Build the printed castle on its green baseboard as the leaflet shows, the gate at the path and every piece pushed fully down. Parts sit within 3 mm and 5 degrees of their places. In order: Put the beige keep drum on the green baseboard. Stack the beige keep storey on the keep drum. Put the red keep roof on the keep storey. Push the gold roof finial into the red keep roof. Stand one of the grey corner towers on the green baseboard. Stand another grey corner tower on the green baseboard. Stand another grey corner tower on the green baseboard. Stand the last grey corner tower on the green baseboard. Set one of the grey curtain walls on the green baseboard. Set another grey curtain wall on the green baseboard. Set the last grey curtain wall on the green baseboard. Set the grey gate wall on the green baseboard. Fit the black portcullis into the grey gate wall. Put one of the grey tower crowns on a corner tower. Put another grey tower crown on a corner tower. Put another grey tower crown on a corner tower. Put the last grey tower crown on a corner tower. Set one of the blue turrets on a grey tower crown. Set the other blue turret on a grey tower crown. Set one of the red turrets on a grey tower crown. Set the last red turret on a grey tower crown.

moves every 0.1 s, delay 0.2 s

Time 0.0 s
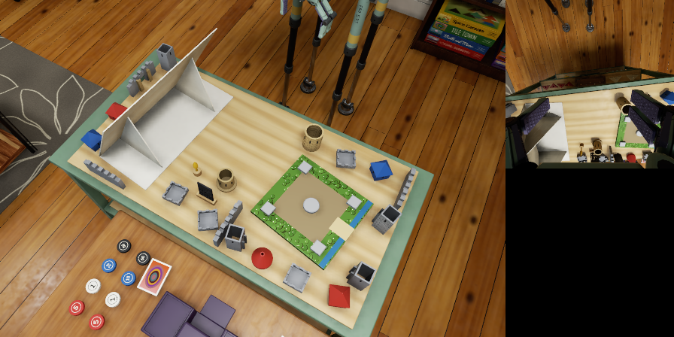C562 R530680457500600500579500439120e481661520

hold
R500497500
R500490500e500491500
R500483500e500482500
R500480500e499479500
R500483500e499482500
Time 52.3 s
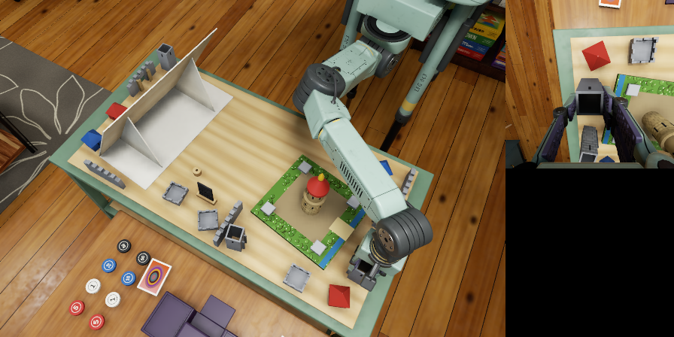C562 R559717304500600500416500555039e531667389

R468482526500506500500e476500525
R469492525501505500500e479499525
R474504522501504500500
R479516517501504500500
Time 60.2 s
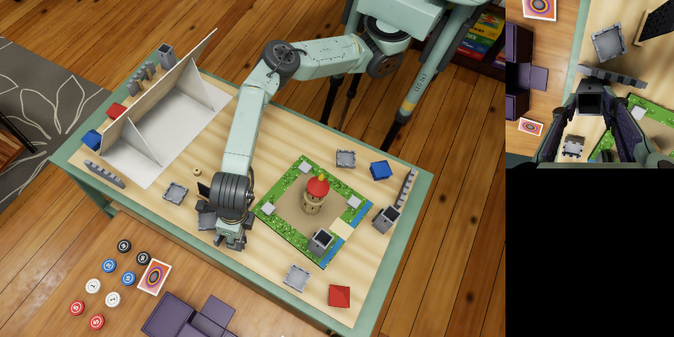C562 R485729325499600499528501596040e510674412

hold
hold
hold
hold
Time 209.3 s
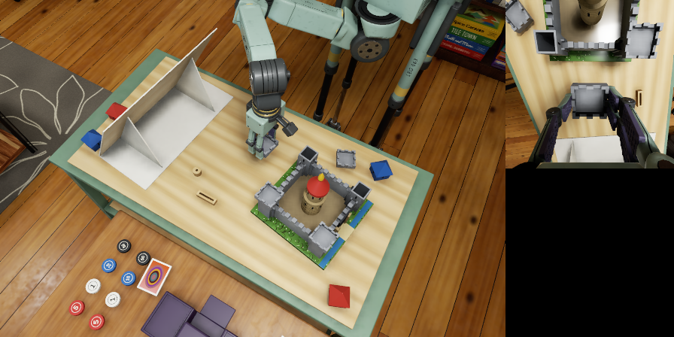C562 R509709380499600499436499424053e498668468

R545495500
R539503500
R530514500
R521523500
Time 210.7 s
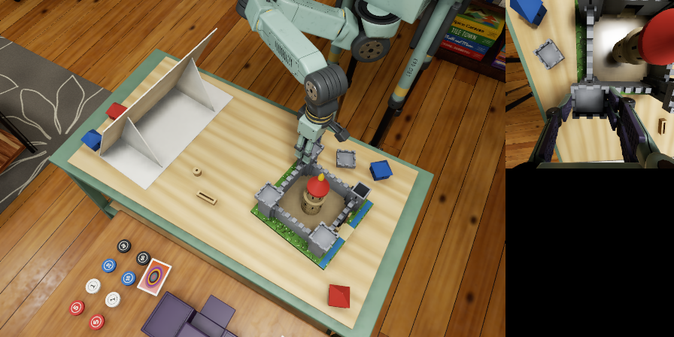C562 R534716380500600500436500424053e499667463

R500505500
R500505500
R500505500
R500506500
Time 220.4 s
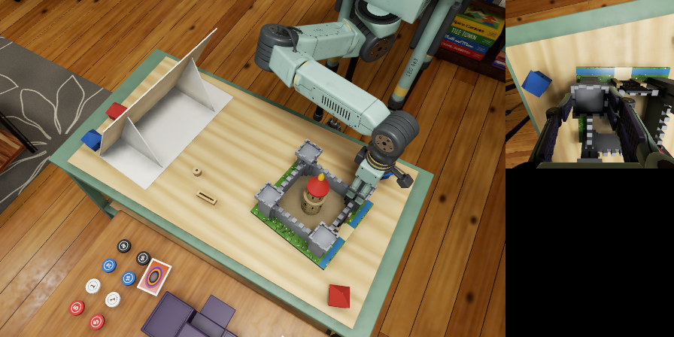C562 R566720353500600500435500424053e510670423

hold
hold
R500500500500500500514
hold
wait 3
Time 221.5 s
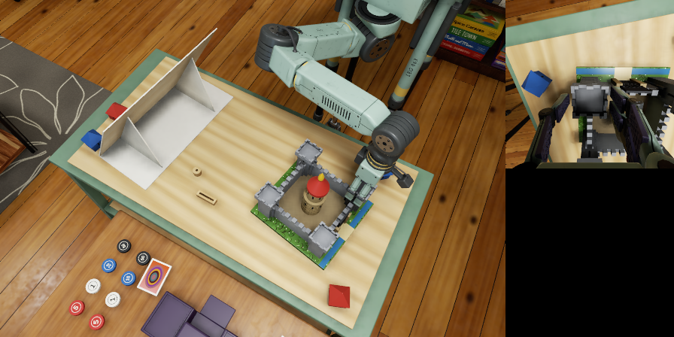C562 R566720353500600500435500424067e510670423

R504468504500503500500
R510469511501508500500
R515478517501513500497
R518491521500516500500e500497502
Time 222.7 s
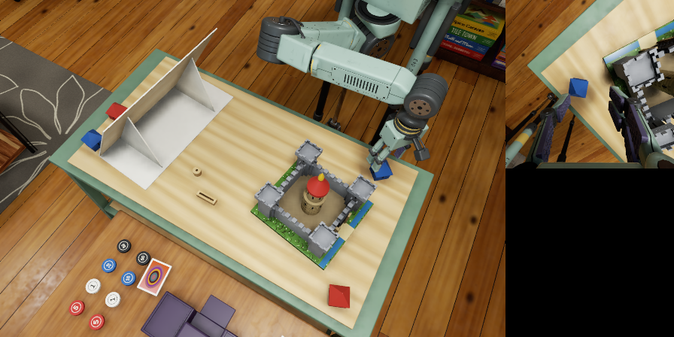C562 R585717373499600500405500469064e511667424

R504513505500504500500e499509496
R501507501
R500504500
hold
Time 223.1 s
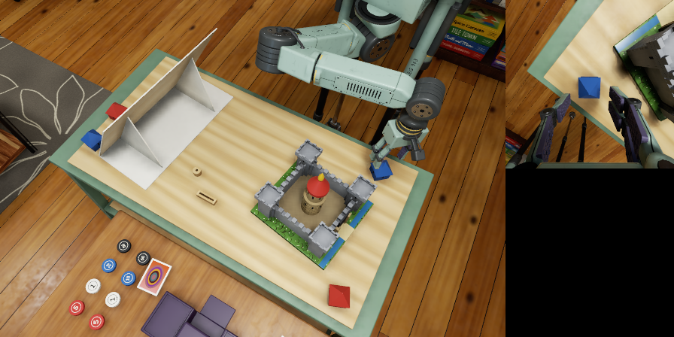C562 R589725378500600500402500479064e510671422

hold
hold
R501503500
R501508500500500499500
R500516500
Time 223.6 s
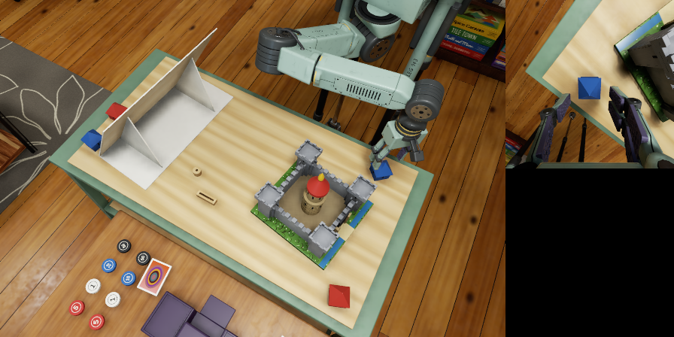C562 R589726378500600500402500479064e510672422

R499522500
R500524499
R501523500
R500517501
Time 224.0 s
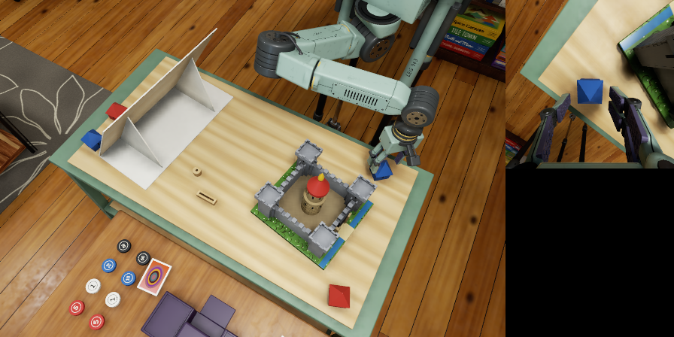C562 R589733378501600500402501479064e509675421

R500510500
R500505500
hold
hold
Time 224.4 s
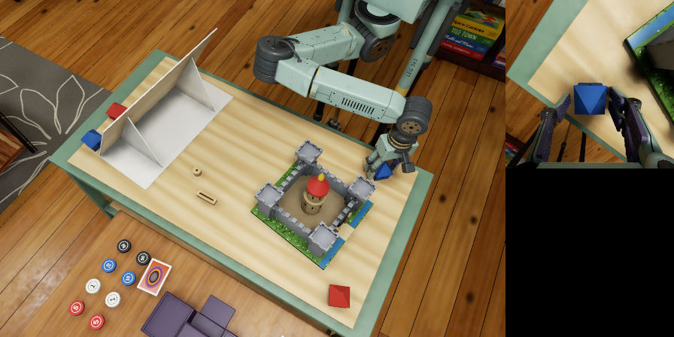C562 R589740378501600500402501479064e509678420

R500499500500500500474
hold
hold
hold
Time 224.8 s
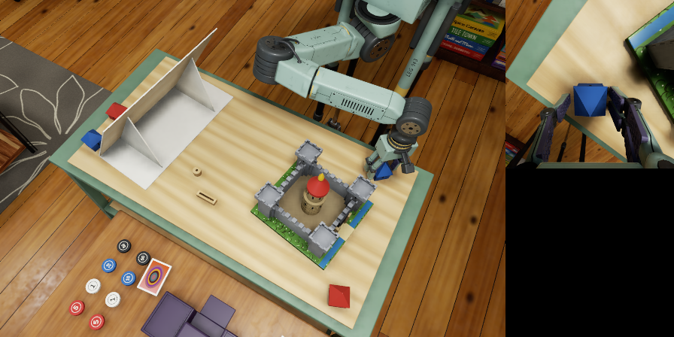C562 R589740378501600500402501479061e509678420

hold
hold
hold
hold
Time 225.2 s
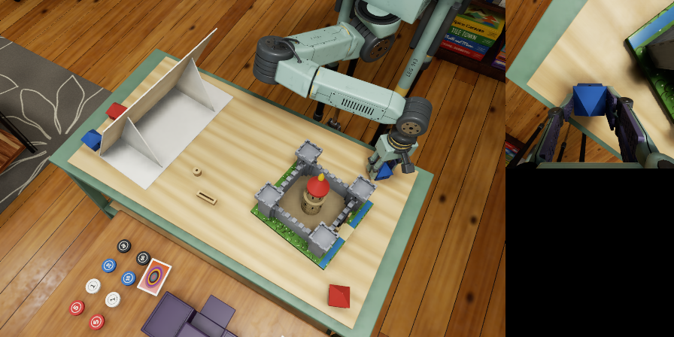C562 R589740378501600500402501479049e509678420

hold
hold
R500494500
R499485500
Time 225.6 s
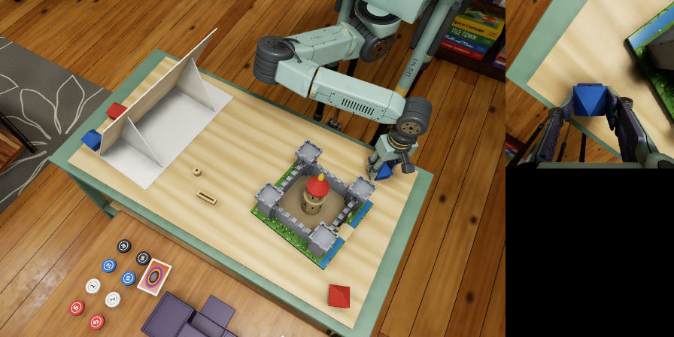C562 R589740378501600500402501479049e509678420

R493474500500498500500
R485467500500495500500
R473465501500491500500
R464468502501488500500
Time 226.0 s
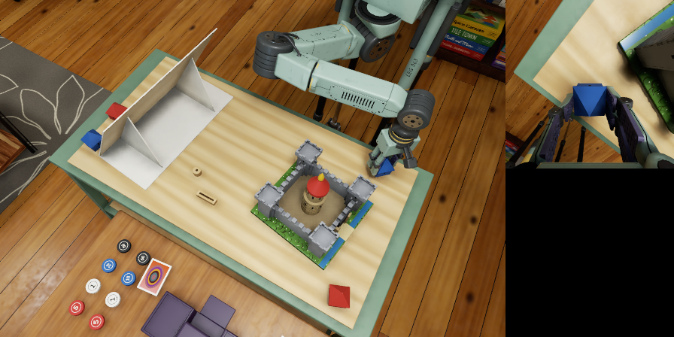C562 R586730378501600500403501475049e508674424

R459468502501486500500e486505526
R457467502500485501500e488503526
R457467502500485501500e492489531
R457467502501485501500e495486529
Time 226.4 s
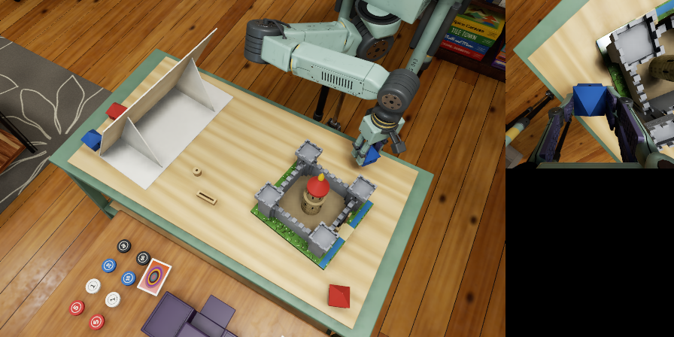C562 R568715379501600500410501456049e501675437

R457466502500485501500e497486528
R459471501500486501500e499486525
R459480501500486501500e498491523
R461493502500487501500e498495522
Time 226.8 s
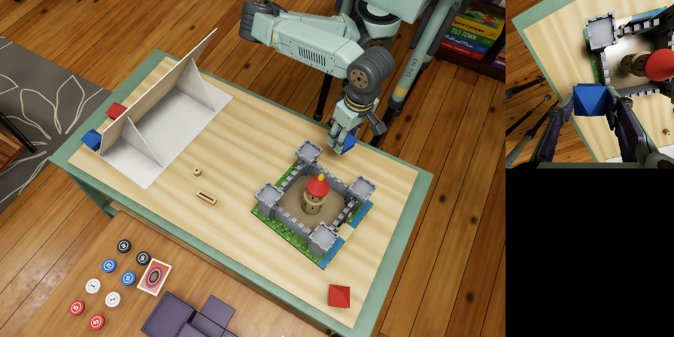C562 R550701379501600500422500437049e500669449

R468510501500489501500e495505518
R475523501500491500500e495508516
R487522500500495500500e498501513
R495515501e500497508
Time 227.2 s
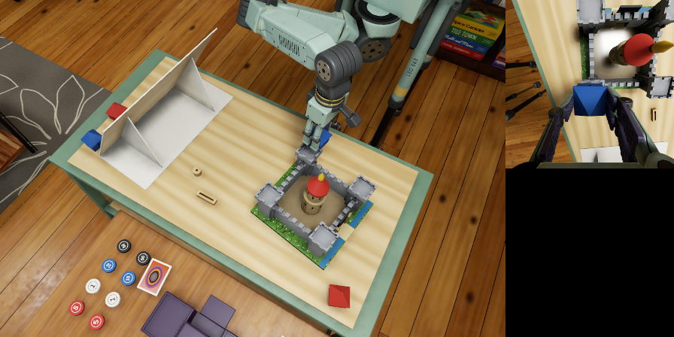C562 R535704380501600500434500425049e498670458

R500508501e500498504
R500504500e500500501
R500502500
R500501500
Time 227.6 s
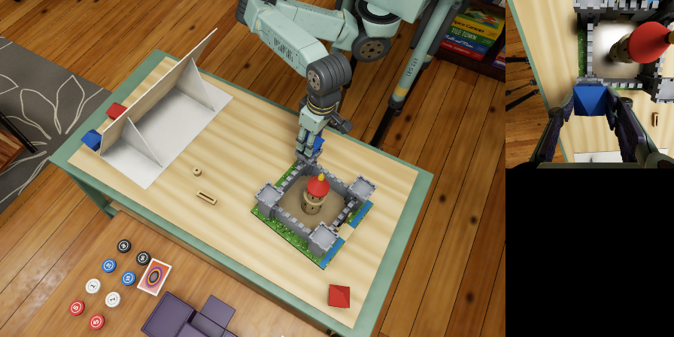C562 R534708380500600500435500424049e498669460

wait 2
R500501500
R501502500
R501504500
R500505500
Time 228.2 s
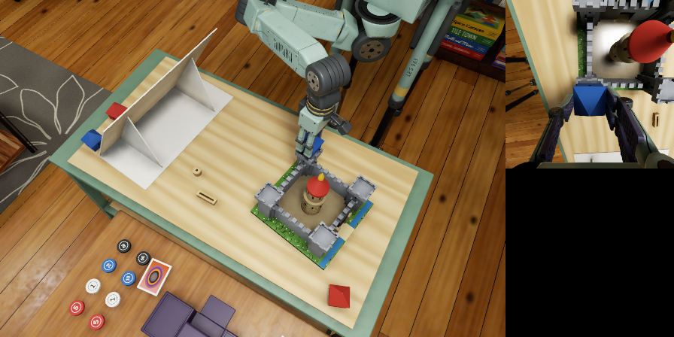C562 R534709380500600500435500424049e498670460

R500505500500500499500
R500506500
R500506500
R500505500
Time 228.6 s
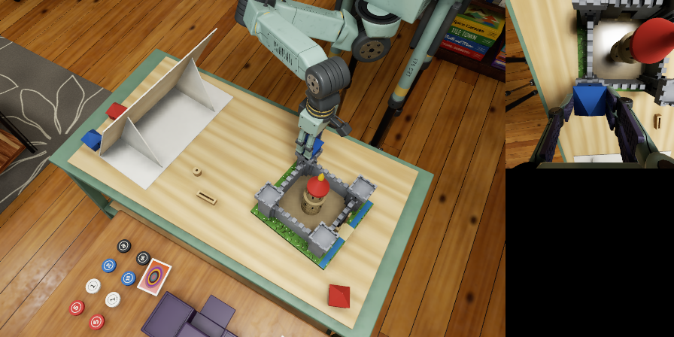C562 R534711380501600500435501424049e497671460

R500505500
R500505500
R500504500
hold
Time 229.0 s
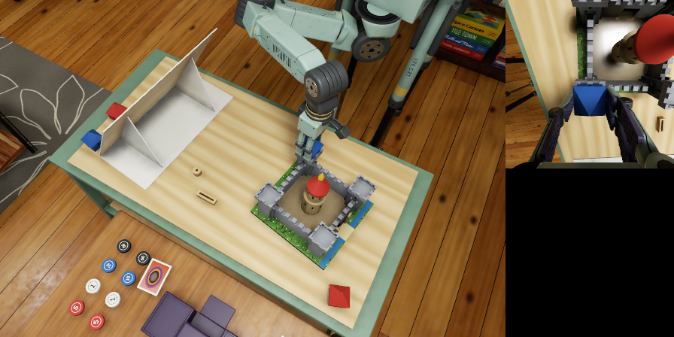C562 R534714380501600500435501424049e497672460

hold
R500500500
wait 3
R500500500500500500514
hold
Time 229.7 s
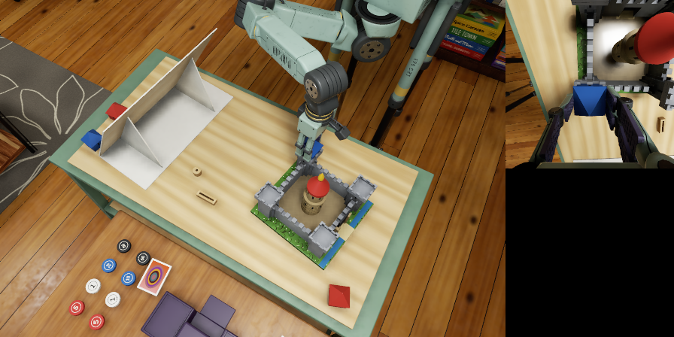C562 R534714380501600500435501424049e497672460

hold
hold
hold
hold
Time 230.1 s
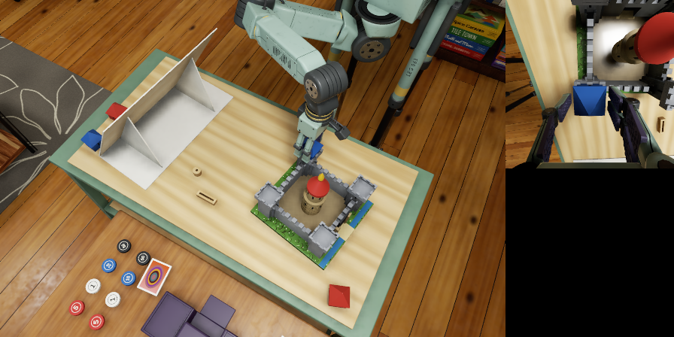C562 R534714380501600500435501424063e497672460

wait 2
R500495500
R499488500
R498475500
R496466500
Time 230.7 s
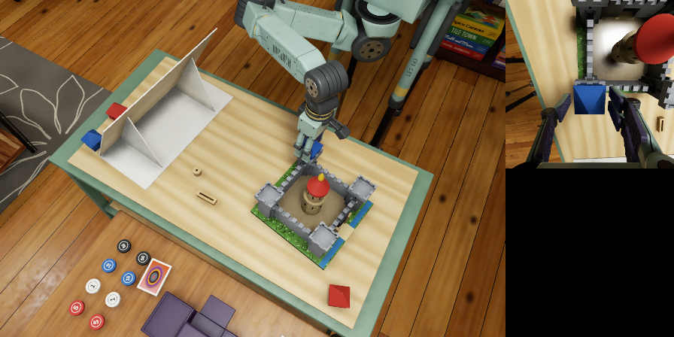C562 R534711380501600500435501424063e497671460

R487468501500499500500
R475475501500497501500
R467489501500497501500
R465500501500497500500
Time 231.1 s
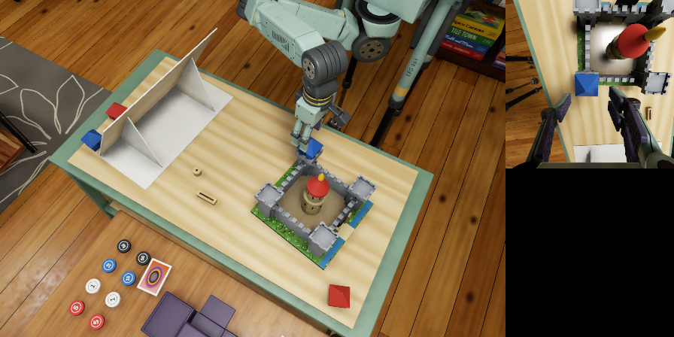C562 R528698380500600500437500422063e499667461

R472504501500497500500
R483504501
R492502501e501497503
R496501500e503492504
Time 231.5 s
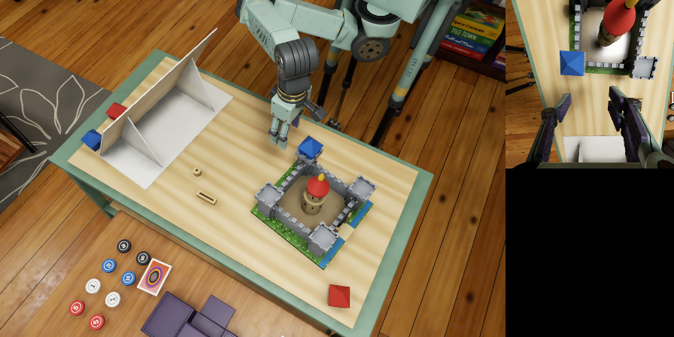C562 R516698381501600500440500420063e498670464

hold
hold
hold
B501499500
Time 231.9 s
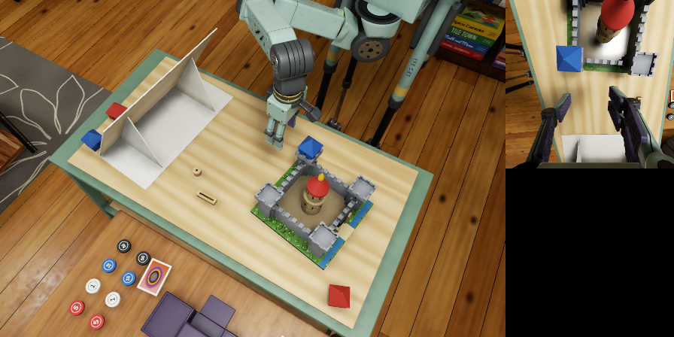C562 R515699381500600500440500420063e498668465

B502495500
B504489500
B506482500
B509477500
B511472500
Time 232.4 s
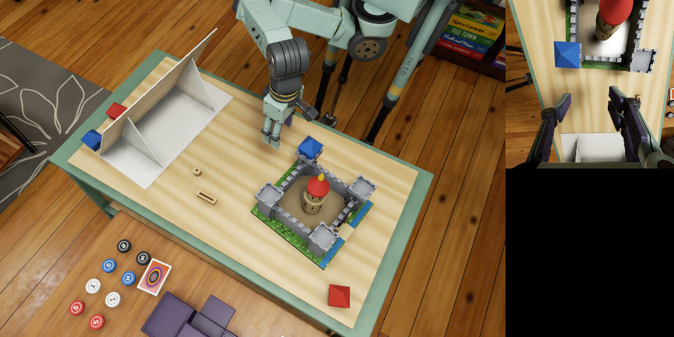C562 R511699382500600500440500420063e494668466

B512469500
B513466500
B514462500
B515461500
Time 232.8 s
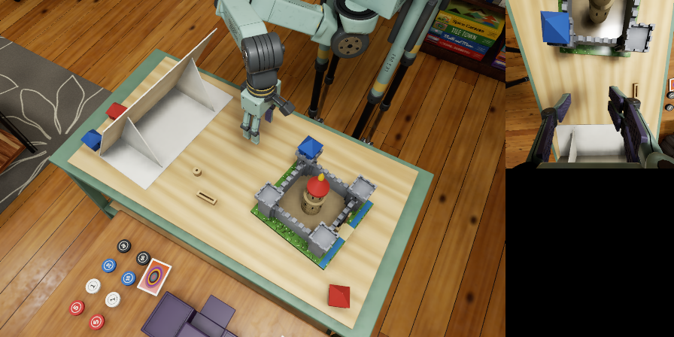C562 R497699386500600500440500420063e480668470

B516460500
B516459500
B516459500
B515460500
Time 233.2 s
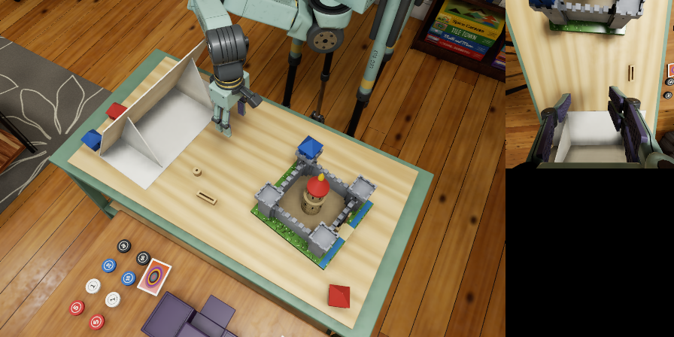C562 R478699392500600500440500420063e462668475

B514463500
B513467500
B511470500
B510474500
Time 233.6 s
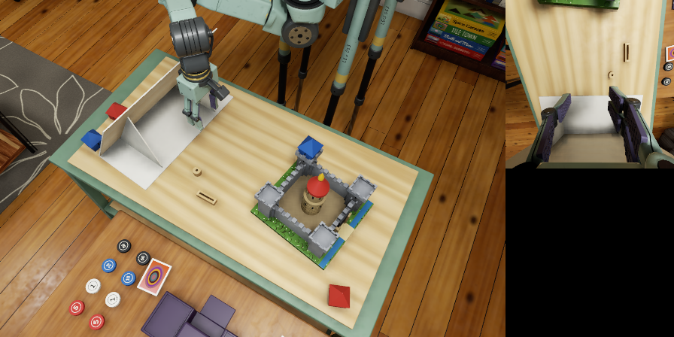C562 R461699397500600500440500420063e445668481

B508480500
B506485500
B503491500
hold
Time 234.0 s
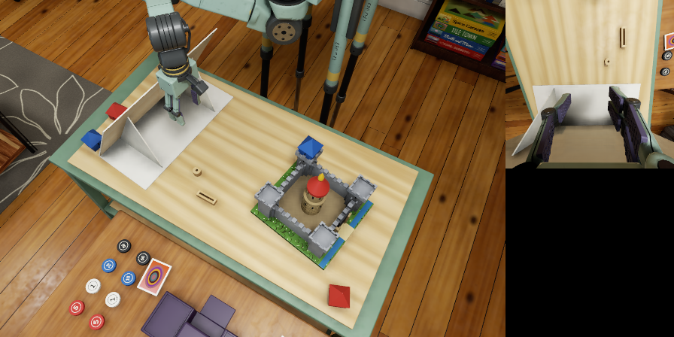C562 R451699400500600500440500420063e435668483

hold
hold
hold
hold
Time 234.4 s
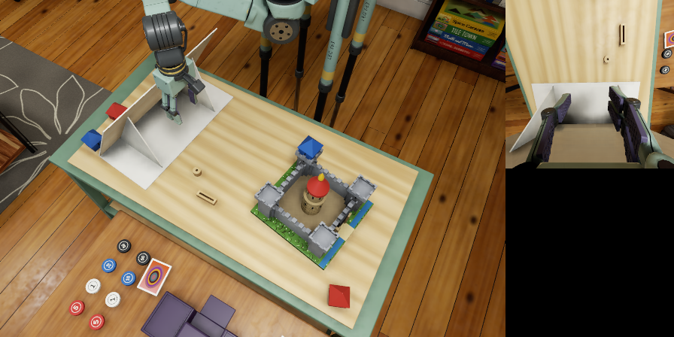C562 R451699400500600500440500420063e434668484

R500494500
R500485500
R500472500
R500462500
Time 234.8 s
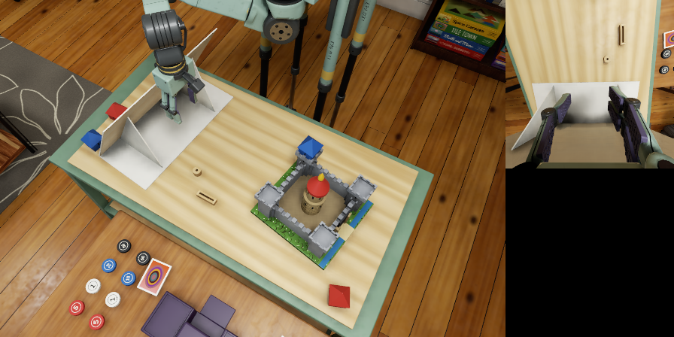C562 R451696400500600500440500420063e435666483

R498461500
R494465500
R483475501
R470484502e506489501
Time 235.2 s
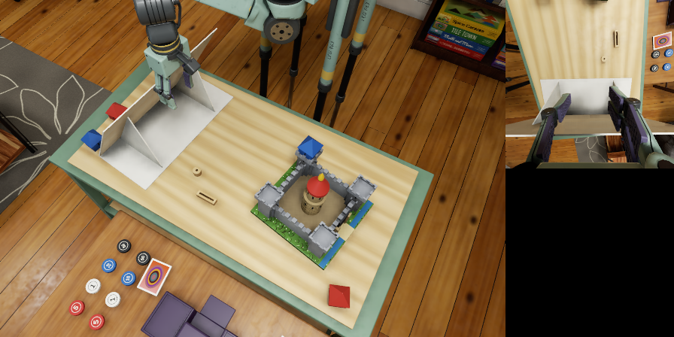C562 R450679400500600500440500420063e439659480

R458493502e504492503
R451498502e502496501
R449501502e501498498
R450503502e501500495
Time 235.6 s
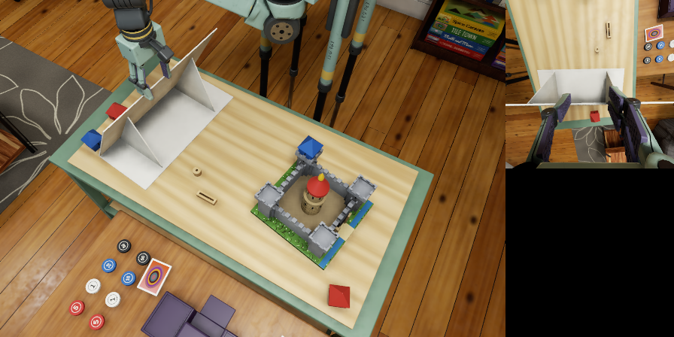C562 R432675401501600500440501420063e440656481

R455511502e498505495
R458520502
R463530501
R465537501
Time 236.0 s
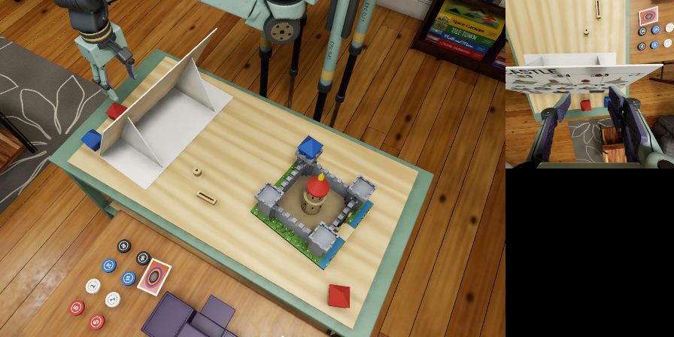C562 R412679402501600500440501420063e439658478

R466540501
R466540501
R466540501
R466540501
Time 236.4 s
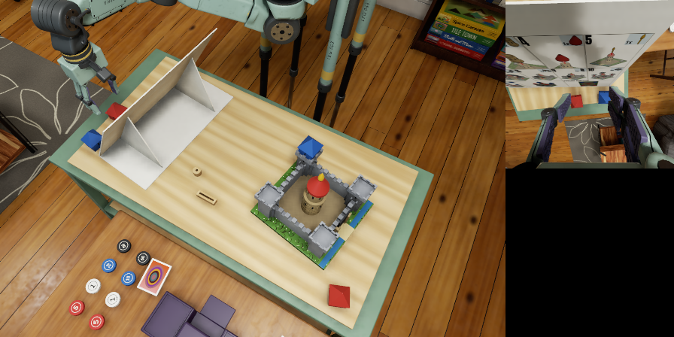C562 R397696403501600500440501420063e435667478

R466540501
R467539501
R469538501
R474534500500499501500
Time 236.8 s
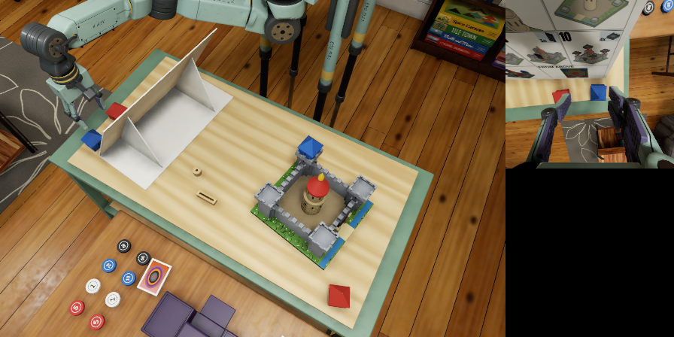C562 R382713403501600500440501420063e432676474

R484525501
R494515500
R498508500
hold
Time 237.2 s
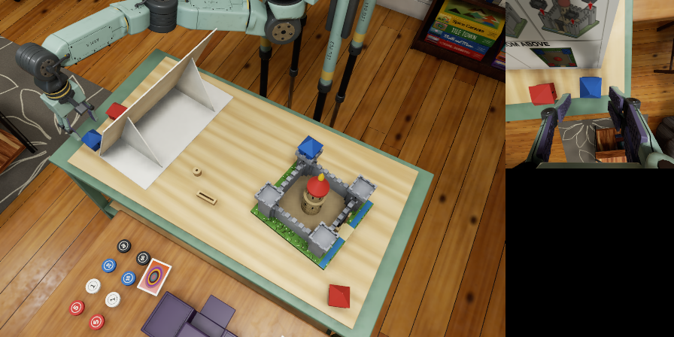C562 R374724404501600500440501420063e431682471

R500502499
hold
hold
R500500500
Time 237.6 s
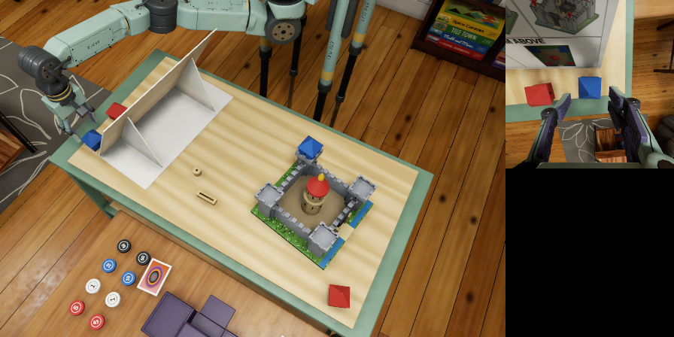C562 R374726404500600500440500420063e431682472

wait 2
R500503500
R501508500500501500500
R501516500
R500521500
R500524500
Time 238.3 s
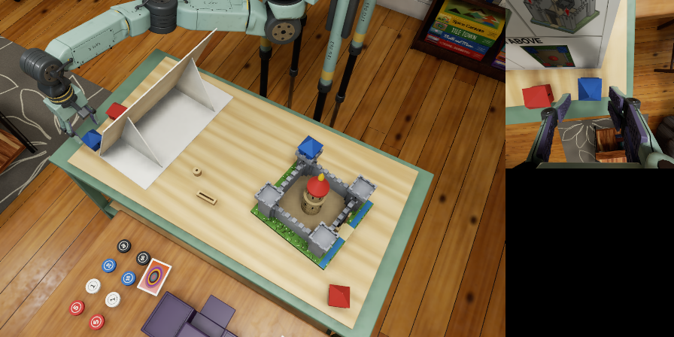C562 R375729404500600500440500420063e430684473

R500523500
R500517500
R500511500
hold
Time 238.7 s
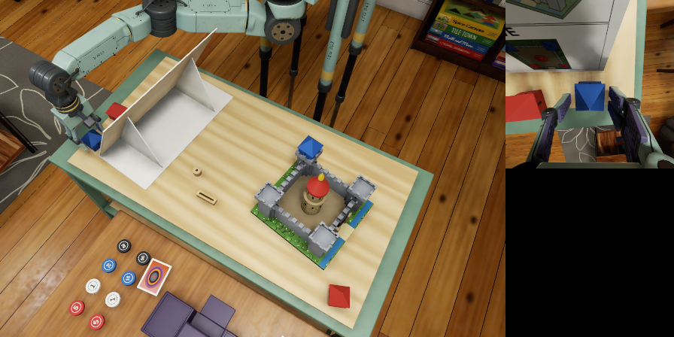C562 R375739404500600500440500420063e429689474

R500501500
R500500500500500500475
hold
hold
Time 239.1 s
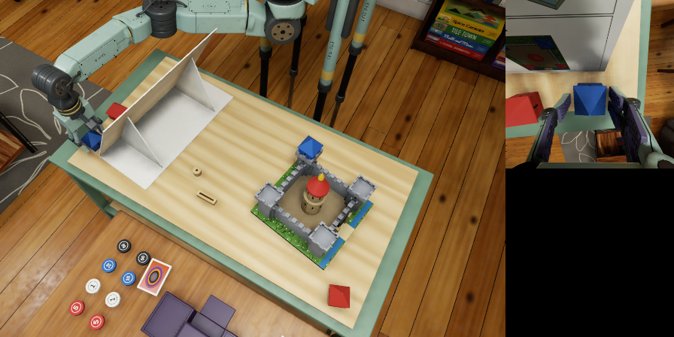C562 R374740404500600500440500420062e429689475

hold
hold
hold
hold
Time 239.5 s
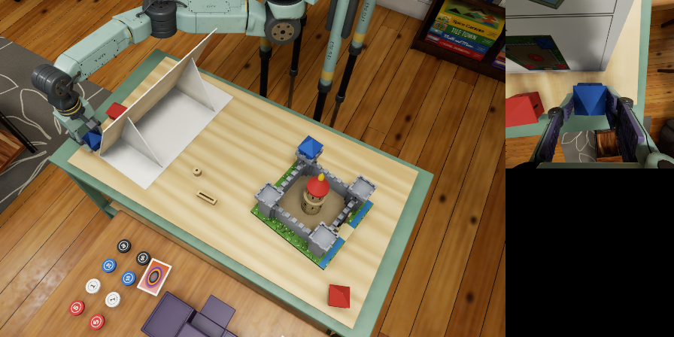C562 R374740404500600500440500420049e429689475

hold
hold
hold
R500495500
R500488500
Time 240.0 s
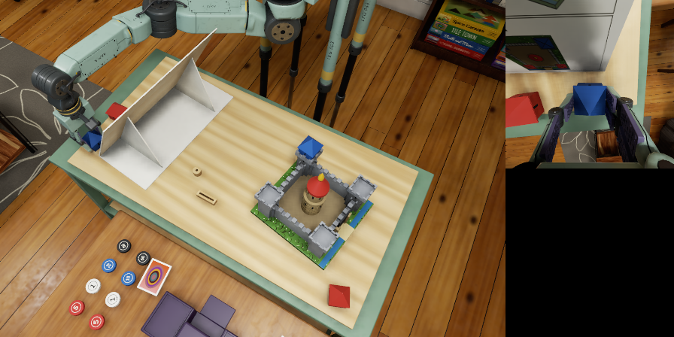C562 R374740404500600500440500420049e429689475

R500478503
R500472509
R500468519500501500500
R500467528500502500500
